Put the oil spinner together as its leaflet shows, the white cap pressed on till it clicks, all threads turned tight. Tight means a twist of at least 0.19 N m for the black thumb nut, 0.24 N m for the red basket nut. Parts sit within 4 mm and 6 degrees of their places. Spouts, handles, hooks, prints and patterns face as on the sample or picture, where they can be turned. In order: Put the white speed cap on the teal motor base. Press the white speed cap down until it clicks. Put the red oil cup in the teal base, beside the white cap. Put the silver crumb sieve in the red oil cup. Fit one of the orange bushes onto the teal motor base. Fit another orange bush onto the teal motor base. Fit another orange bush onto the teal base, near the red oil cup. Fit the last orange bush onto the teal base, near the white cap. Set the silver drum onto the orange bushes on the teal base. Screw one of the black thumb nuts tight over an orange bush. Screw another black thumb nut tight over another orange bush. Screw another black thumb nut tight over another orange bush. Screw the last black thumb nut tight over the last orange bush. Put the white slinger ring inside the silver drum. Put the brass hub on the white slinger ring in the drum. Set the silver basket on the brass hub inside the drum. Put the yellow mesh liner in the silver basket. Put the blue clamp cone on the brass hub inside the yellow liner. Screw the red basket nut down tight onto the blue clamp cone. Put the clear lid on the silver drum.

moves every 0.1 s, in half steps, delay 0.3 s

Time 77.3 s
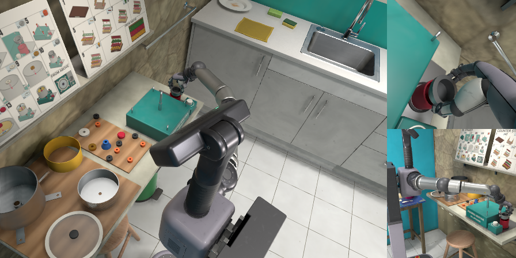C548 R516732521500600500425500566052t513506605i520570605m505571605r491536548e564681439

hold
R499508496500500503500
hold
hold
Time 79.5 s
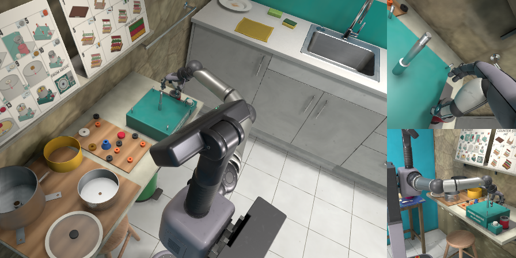C548 R507719502500600500418500558061t513502604i520576605m505576605r491534555e577681435

R448488384500482500500
R451518386500482500500
R454548392499482499500
R456574399500484500500
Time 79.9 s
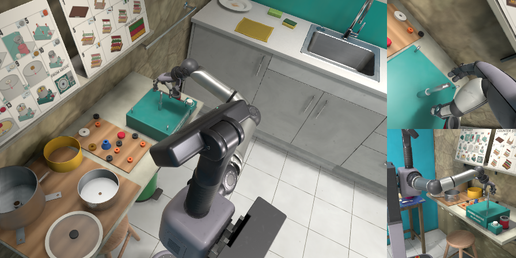C548 R499709484500600500413499550061t513502604i520576605m505576605r491534555e580681433

R459594407499486501500
R463608414499486501500
R466614423499488501500
R470616430499488499500
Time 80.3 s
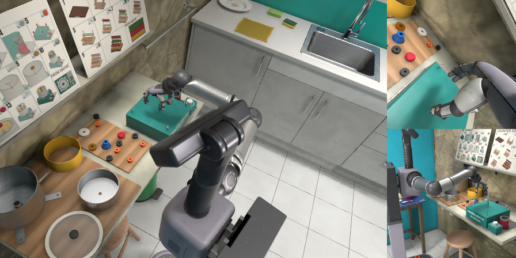C548 R493712469500600501410500543061t513502604i520576605m505576605r491534555e582683433

R475606442500490500500
R481588454
R488562469
R493534482
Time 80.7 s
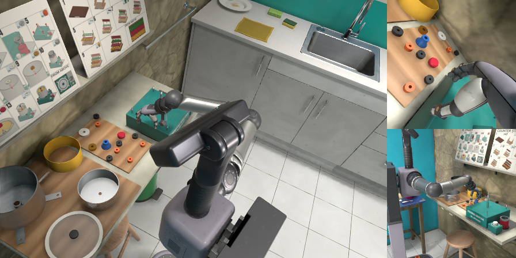C548 R486731455500600500407500536061t513502604i520576605m505576605r491534555e582685433

R497514492500498500500
hold
hold
hold
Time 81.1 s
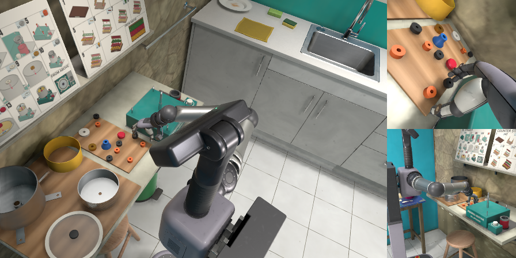C548 R484743450500600500406500533061t513502604i520576605m505576605r491534555e579685434

hold
hold
hold
R497498500
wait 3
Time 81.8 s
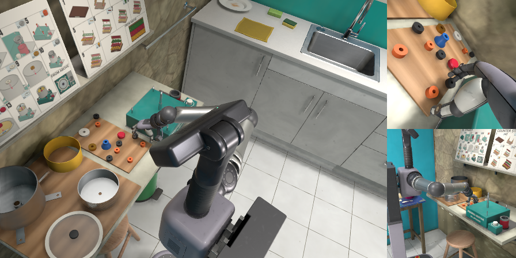C548 R484744449500600500405500532061t513502604i520576605m505576605r491534555e579685434

hold
R494500483500498500500t500509500i499492500m500492500
R485502466500496500500t500512500i499488500m500488500
R473504438500490500500t500501500i499500500m500498500
R463506417500488500500t500506500i500498500m500498500r500500499e465486513
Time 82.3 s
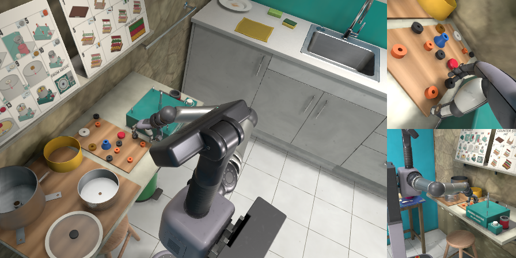C548 R484744449500600500405500532061t513503604i520576605m505576605r491534555e579685435

R457506403500484500500t500502500i500496500m500496500r500500501e449480515
R456508399500484500500i500496500
R462506410500486500500t500499500i500499500m500499500r500500501
R470504430499490501500t500505499i500498499m500498499r500500499
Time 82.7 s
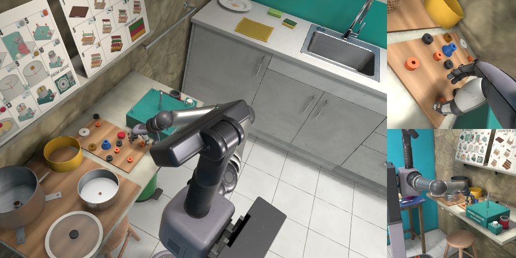C548 R480745440500600500404500528046t513511605i520570606m505569606r491534555e576683436

R482502455t500502500i500498500m500499500r500500499
Rt500503500i500498500m500497500
R496500490500498500500t500499500i500501500m501500500
Rt499500500i500499500r500500501
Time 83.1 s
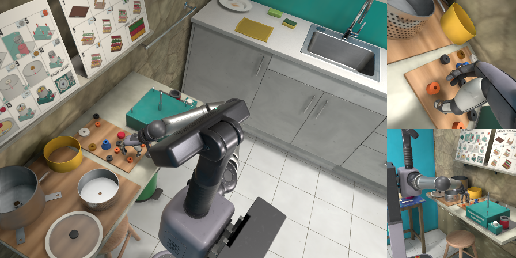C548 R474746427500600500402500521039t513514604i520565605m505565605r491534555e567679438

Rt499500500m500501500
Rt500501500i500499500
R501504499t500505500i500495500m500495500
R503516497m500495500
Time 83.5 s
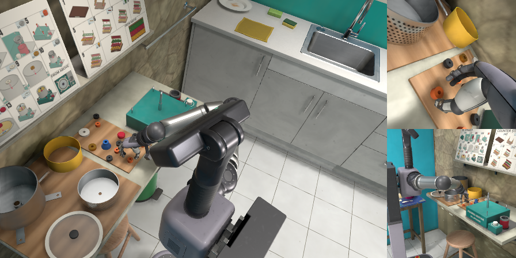C548 R473746425500600500402500520037t512514604i520564605m506564605r491534555e565678438

R503526497t500505500i500495500m500495500
R501532496t500504500i500495500m500495500
R500530497t500504500i500495500m500495500
Rt500504500i500495500m500495500
Rt500504500i500495500m500495500
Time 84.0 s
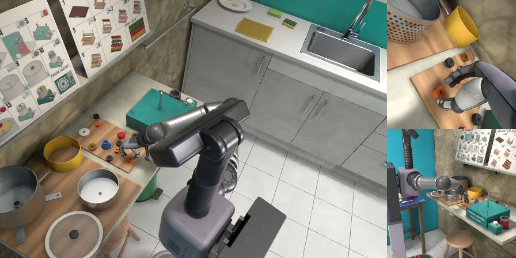C548 R473747425500600500402500519029t512518604i519560605m506560605r491534556e565679438

Rt500504500i500495500m500495500
Rt500499500i500495500m500499500
Rt500504499i500499499m500498499r500500499
Rt501509498i500498499m500497498r500500498
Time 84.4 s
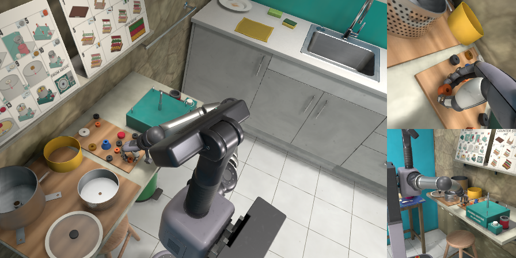C548 R473751425500600500402500519019t512523605i520554605m505554605r491534556e564680439

Rr500500497
Ri500497499m500496499
Ri499496499r500500498
R500498500r500500498
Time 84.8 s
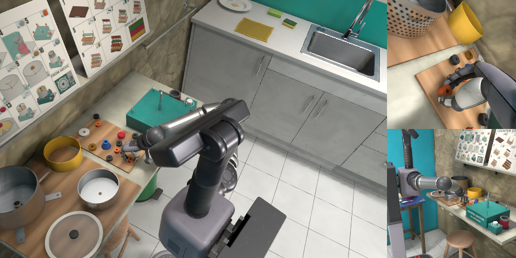C548 R473752425500600500402500519017t512523605i520552605m506553605r491534555e564680439

R512488511500498500500r500500498
R527474524500494500500
R549452542500490500500r500500498
R568434557500486500500
R579422568500484500500
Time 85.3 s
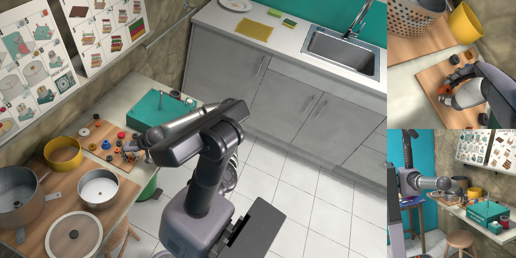C548 R473752425500600500402500519016t513524605i520552605m506553606r491534552e564680439

R586416572500480500500r500501499
R591416573500478500500
R592416575500478500500
R593418576500478500500
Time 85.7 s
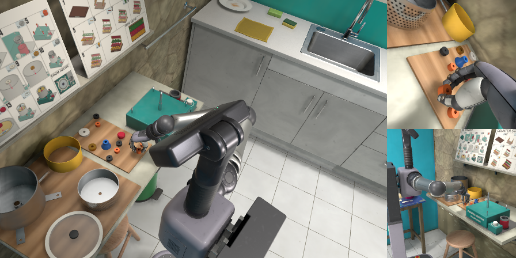C548 R481744432500600500401500515016t513524605i520552605m506553606r492534550e579685434

R591422573501480499500
R578434564501482499500
R560450550500486497500
R537468533
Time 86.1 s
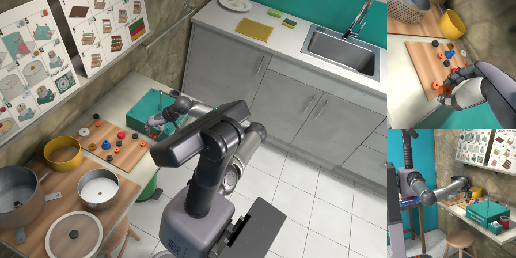C548 R497730446499600500400499503016t513524605i520552605m506553606r491535549e591698427

hold
R506492506
hold
hold
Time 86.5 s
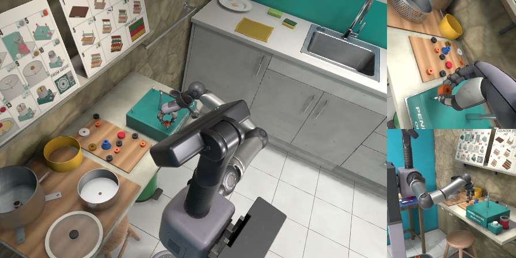C548 R508721455499600500400499494016t513524605i520552605m506553606r491535549e593701425

hold
R499504499
R497510500
R496522499
R497532500
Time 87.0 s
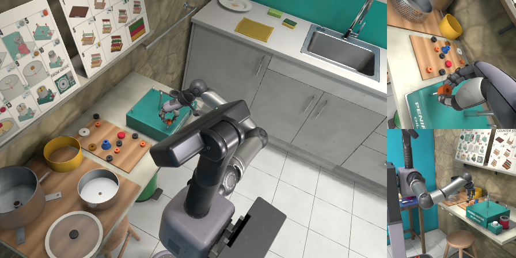C548 R509720456500600500400500494016t513524605i520552605m506553606r491535549e593700425

R499544499
R499550499
R499546499
R499538499
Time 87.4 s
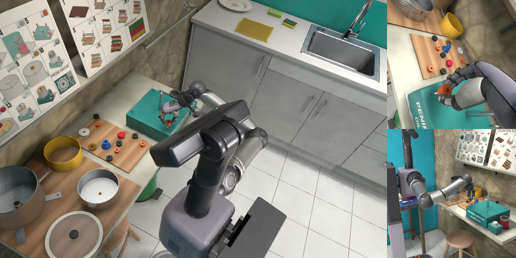C548 R509723456500600500400500494016t513524605i520552605m506553606r491535549e593701425

hold
hold
hold
hold
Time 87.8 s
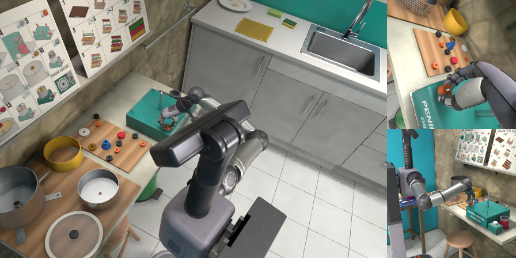C548 R509730456500600500400500494016t513524605i520552605m506553606r491535549e594703424

R499500499
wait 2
R499498499t500506498i500498499r500501499
R499496499t500502500i500499500m500499500r500500499
Rt500499500i500501500m500501500r500499500
R497492497t500498500i500502500m500502500r500499501
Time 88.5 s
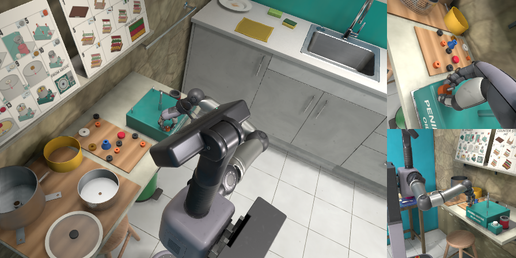C548 R509732456500600500400500494016t513524605i520552605m506553606r491535549e594703424

R497482494t500497500i500504500m500504500r500500501
R493472487t500496500i500505500m500505500
R484466476500498500500t500492500i500510500m500510500r500500503
R471468461t500494500r500499504
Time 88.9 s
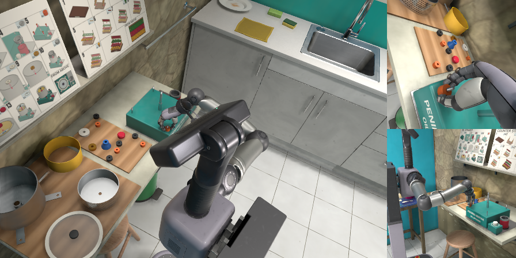C548 R509731456500600500400500494019t513522605i520553605m506554606r492534549e594703424

R452482443500496500500r500499505
R432498429500494500500m499501499
R415516421500492500500r500500502
R402530423500490500500r500500501
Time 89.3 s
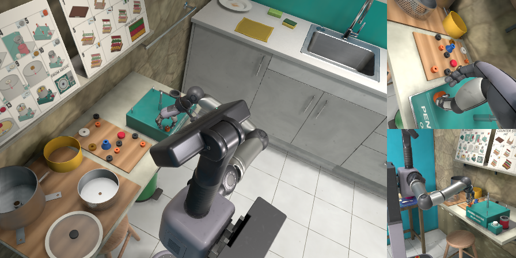C548 R507727453500600500400500493034t513516605i520562605m506563606r492534551e593701425

R393542433500490500500r500500501
R386550446500492500500
R380556460499492501500
R378558474500492503500
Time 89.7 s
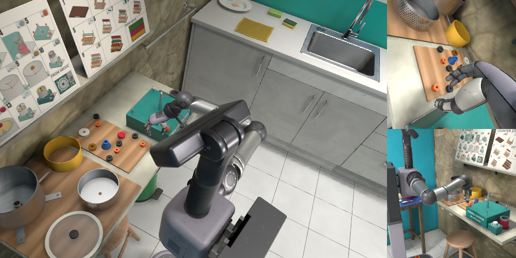C548 R495728442500600500401500490037t512514605i520564605m505564605r492534555e589694429

R380560487500492503500e359446531
R385558498500492503500
R404550505
R425538506501496501500
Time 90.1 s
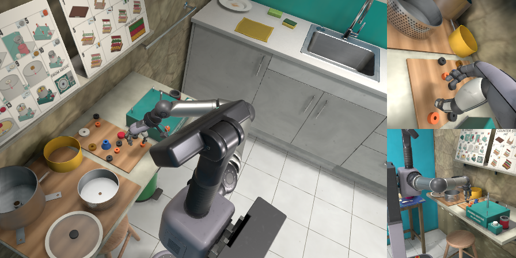C548 R477736435501600500401501485037t512514605i520564605m505564605r492534555e572678436

R453522505501498501500
hold
R492502500
hold
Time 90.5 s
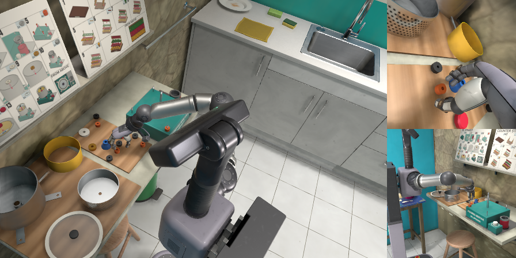C548 R462744435500600500402500481037t512514605i520564605m505564605r492534555e553674439

hold
R501510499t500505500i500495500m500496500
R501522499t500506500
R501532499t500506500i500495500m500496500
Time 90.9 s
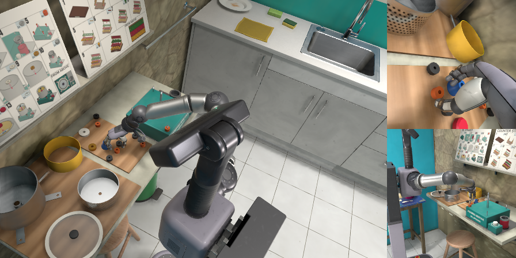C548 R458746435500600500402500481037t512514605i520564605m505564605r492534555e549674439

R500532497t500505500i500494500m500496500
R499522499t500505500i500494500m500496500
R500512497t500505500i500494500m500496500
Rt500505500i500494500m500496500
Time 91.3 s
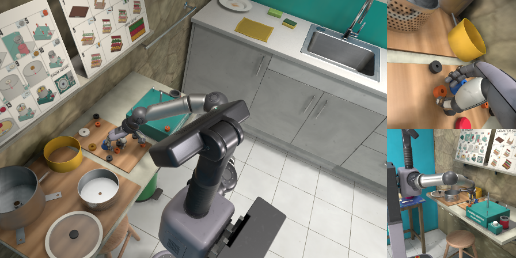C548 R458748436500600500402500481029t513519605i520560605m505560605r492534555e549675440

Rt500501500i500499500m500496501
Rm500495500
Rt500505499i499497499m500500499
Rt501510498i499494499m500499499r500500498
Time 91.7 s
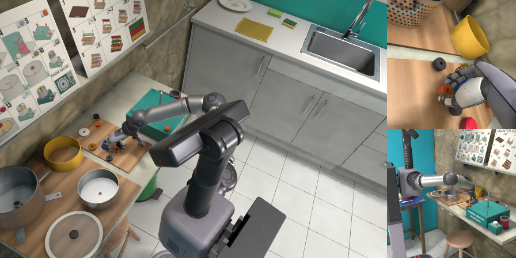C548 R458752436500600500402500481018t513524605i520553606m505555605r492534555e548676440

Rt500508498i500496499m500500499
Rm500498499r500500497
Rt501506498i499496499
R501492504500502500500m500497499r500500498
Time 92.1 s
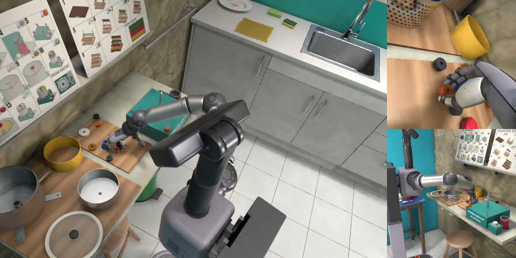C548 R458752436500600500402500481016t512525605i520552606m505555605r492534555e548676440

R503476514500506500500r500501498
R509454534500512500500i499495499
R515432553500520500500r500501498
R521416573500528500500t501507498e544484495
